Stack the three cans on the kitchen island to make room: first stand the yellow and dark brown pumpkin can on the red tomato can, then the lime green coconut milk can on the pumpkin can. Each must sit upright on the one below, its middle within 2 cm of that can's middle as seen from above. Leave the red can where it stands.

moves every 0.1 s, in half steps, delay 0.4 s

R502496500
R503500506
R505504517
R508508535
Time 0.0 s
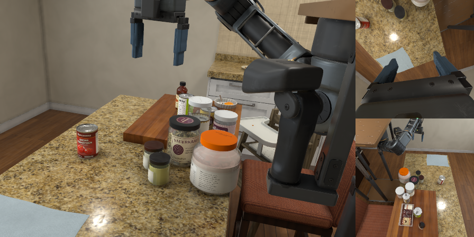C522 R494531409499600501589501454094e547502475

R510514551
R513520571e560512533
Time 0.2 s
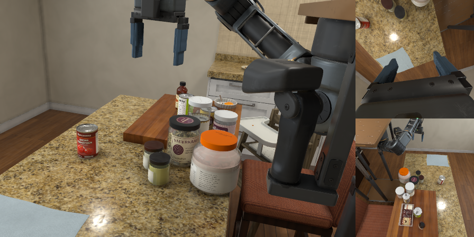C522 R494531410499600501589501454094e548502476

R518526588e581506536
R522528600e585514537
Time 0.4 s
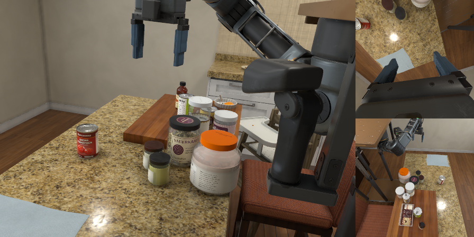C522 R495533414500600501589501454094e549504478

R522532602e588512533
R522532604500498500500e584520529
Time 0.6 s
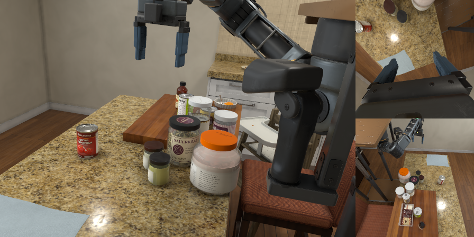C522 R496535422500600501589501454094e555506481

R526532601498494500500e577532528
R526534599494492501500e580526522
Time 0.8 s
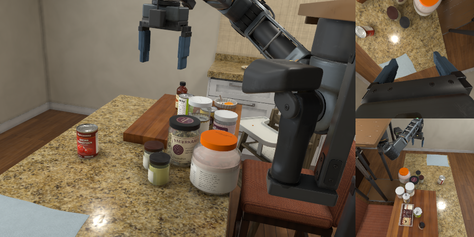C522 R498538430500600501589501454094e564508485

R528532599494490503500e580526518
R532534600494490503500e577520510
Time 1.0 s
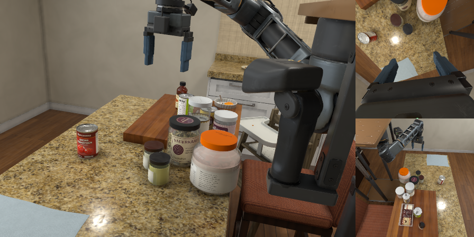C522 R501543444500600501589501455094e573509488

R532534598494488501500e570518507
R534534598494488501500e560532509
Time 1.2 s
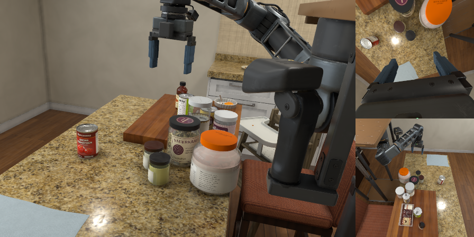C522 R502546452499600498590500457094e581513490

R533534594492486501500e556526505
R537536593492486501500e553520502
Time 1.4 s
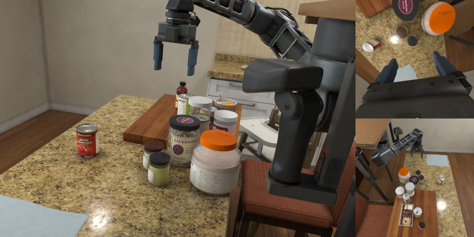C522 R506550463498600496592500461094e589515492

R537534595492484503500e545522501
R539536595490484504500e537530502
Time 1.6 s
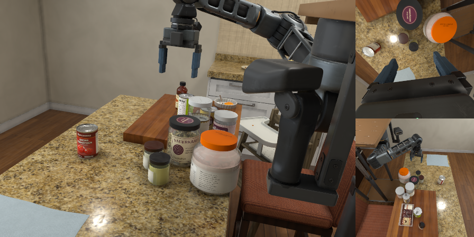C522 R509553473499600494594499465094e596518492

R541536593490484502500e532514499
R543534590492484501500e522516501
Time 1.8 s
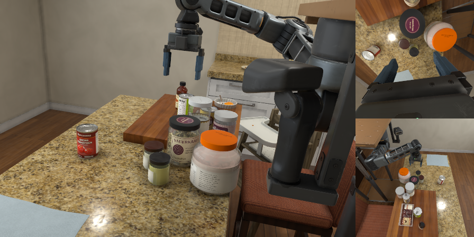C522 R512557483499599490595498470094e601520493

R543534592492484503500e516522501
R543536590492484503500e509524503
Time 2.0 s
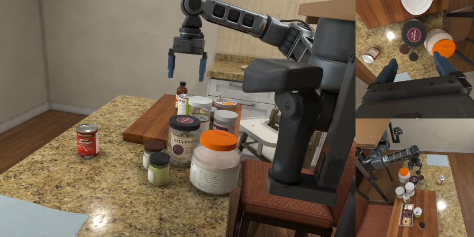C522 R517563496498599485597498477094e605523493

R543538590492486501500e498510502
R545538590492486501500e492508503
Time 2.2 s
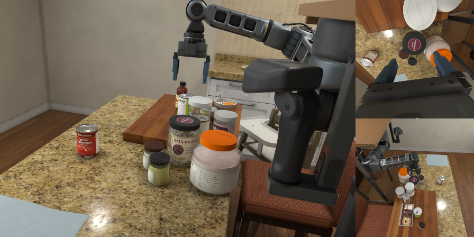C522 R522567506499598482599498483094e608525493

R545540590492486501500e486522504
R546544586494486501500e479532507
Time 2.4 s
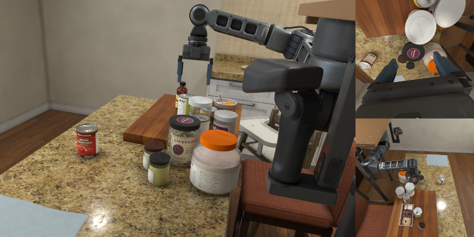C522 R526571516499598478599499489094e609527493

R543548580496488501500e477532506
R541550566496490501500e477530506
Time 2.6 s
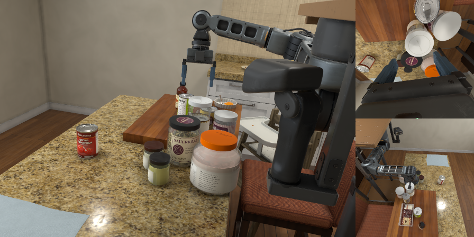C522 R531575525499597475600499494094e609528493

R536552549496492501500e481532505
R525552529498494500500e488532504
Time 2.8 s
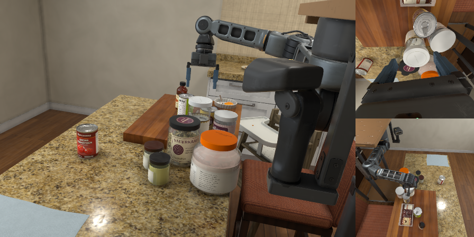C522 R534579532500596473600499498094e606532494

R518548511500496500500e498524502
R510534498500496500500e502522502
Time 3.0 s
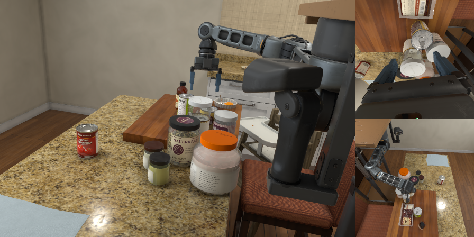C522 R540586541501595470600500502094e604535495

R507520495e506512499
R503510493e506506499
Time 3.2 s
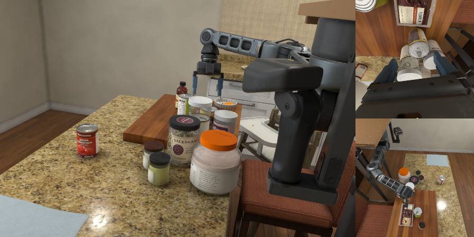C522 R542592544501595469600500504094e603538495

R503508493
R501500496500500502500
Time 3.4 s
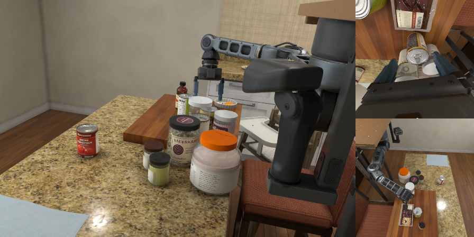C522 R543595544502595469600500505094e603541495

R501500496
hold
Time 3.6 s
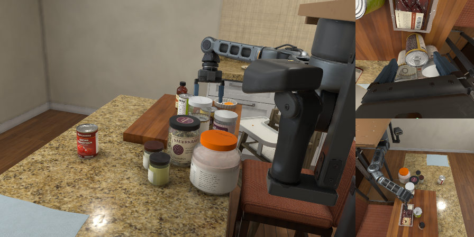C522 R543597544502595469600500505094e604541495

hold
hold
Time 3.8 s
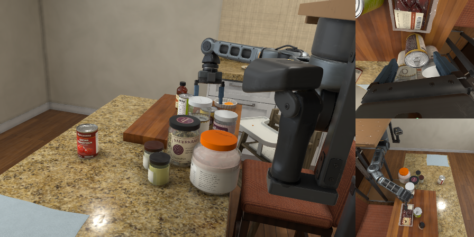C522 R543598543501595469600500505094e604542495

hold
hold
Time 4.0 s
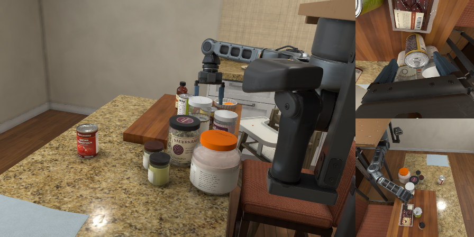C522 R543598543501595469600500505094e604542495

R501492496
R503492495
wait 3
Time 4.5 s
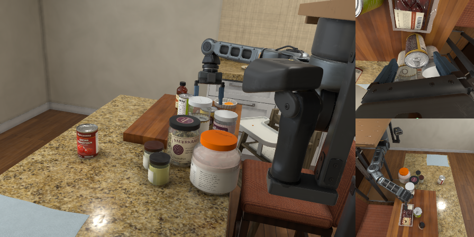C522 R543597543501595469600500505094e604542495

R503510491
R505526483
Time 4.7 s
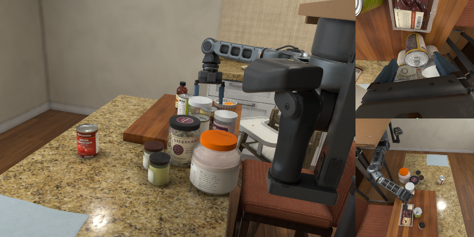C522 R543597543501595469600500505094e605542495

R506544477
R508552472
R506550473500500498500e516526498
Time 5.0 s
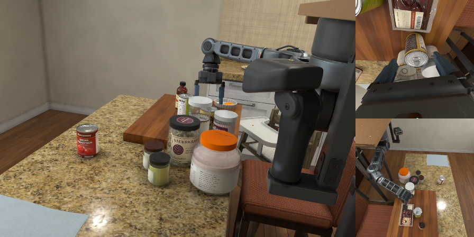C522 R543597543501595469600500505094e605542495

R504540477500500498491e514520496
R501528484e510512496
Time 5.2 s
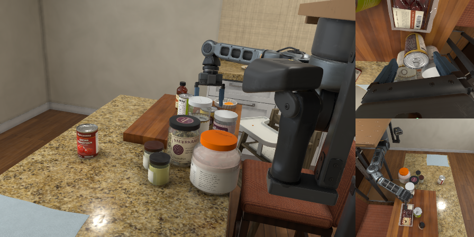C522 R544603541501595469600500505094e607545495

R502518488
R501506492
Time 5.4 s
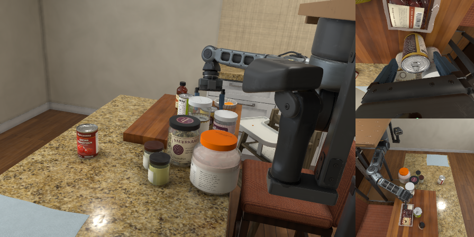C522 R544607539502595469600500505094e610548494

R501500496
hold
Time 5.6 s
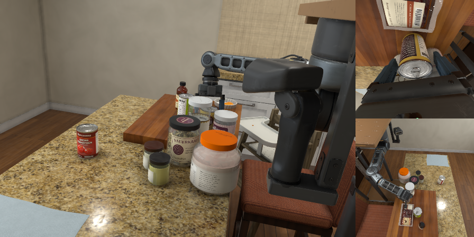C522 R545612536502595469600499505094e611550494

R502496498500500502470
hold
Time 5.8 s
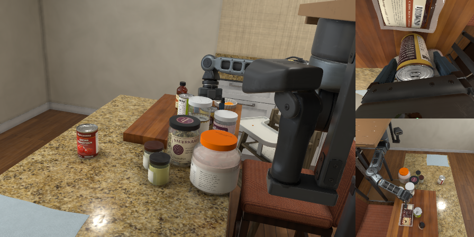C522 R545613536502595469600499505089e611551494

hold
hold
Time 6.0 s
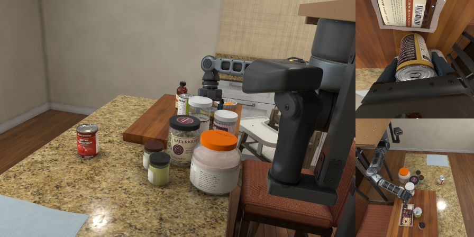C522 R545614536502595469600499505085e611551494

hold
hold
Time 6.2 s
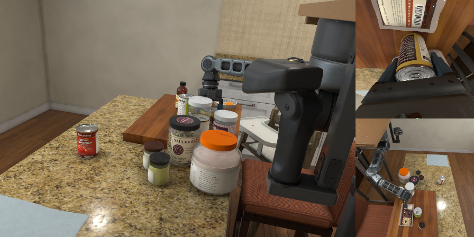C522 R545614536502595469600500505075e611551494

R500484502
R497470509
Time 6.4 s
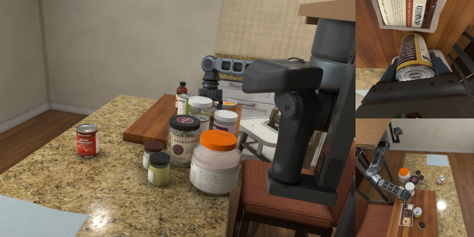C522 R545614536502595469600500505075e611551494

R486448516
R475432520
R451426524500506500500e435462510
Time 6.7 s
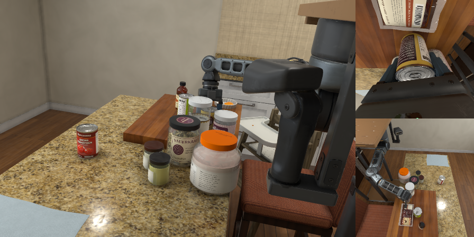C522 R544613536502595469600500505075e611551494

R427430524500512500500e412460508
R405440515502518500500e400468506
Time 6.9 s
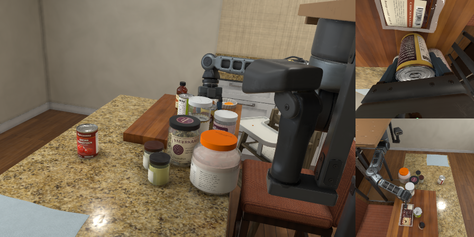C522 R543609538502595469600500505075e609549494

R397450504502524500500e405476499
R391460491500530500500e410486494
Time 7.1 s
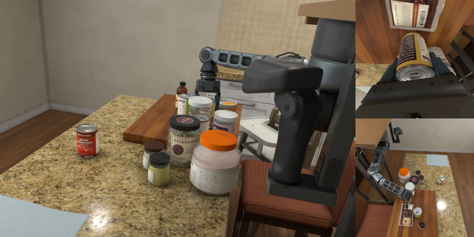C522 R539602540501595468600500504075e603545495

R392468483500534500500e420486490
R392476472502536500500
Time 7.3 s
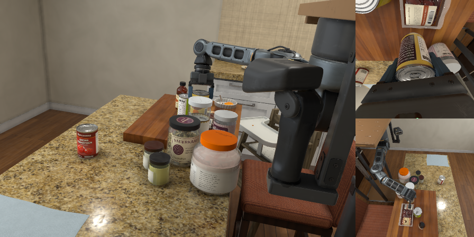C522 R529596543499595469600500498075e593542496

R395478466502538500500
R399480461500538500500
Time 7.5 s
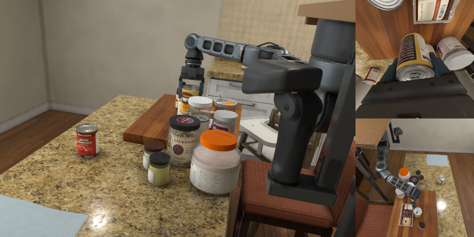C522 R518592542496595469599500487075e583540496

R404486456500538500500
R409486451500536500500e466494489
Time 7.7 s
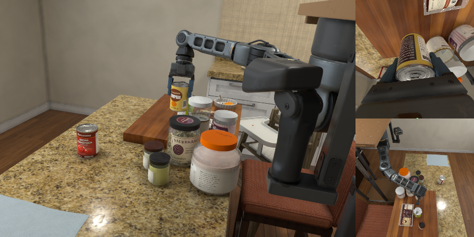C522 R503590539491595470596500471075e576539495

R413486449500536500500e470490489
R412486445500538500500e470492489
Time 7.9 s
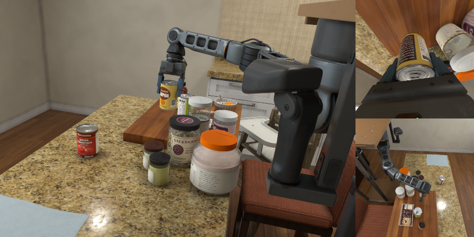C522 R495589536488595471592500461075e570539494

R414488441500538500500e470494489
R415488436500536500500e470492487
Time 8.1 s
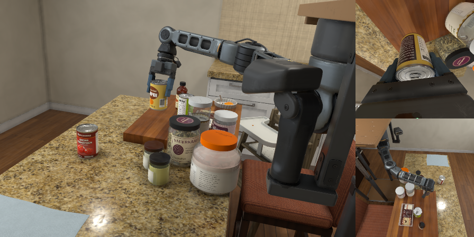C522 R483588530484595474584499446075e566538493

R416490432500536500500e464494488
R414490429500536500500e461490482
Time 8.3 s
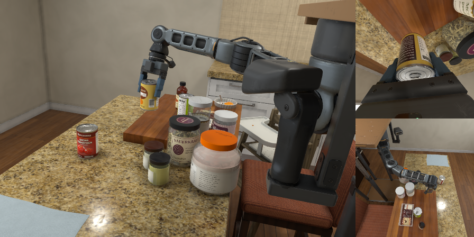C522 R476587526481595476578499438075e563538492

R415492424500534502500e455492483
R417496424500530500500e450492476
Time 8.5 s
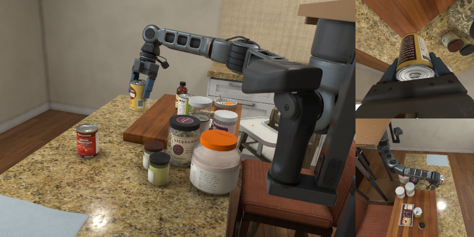C522 R464587518478595479567499426075e560537490

R419496424500526500500e443492473
R428502430500520500500e445498472
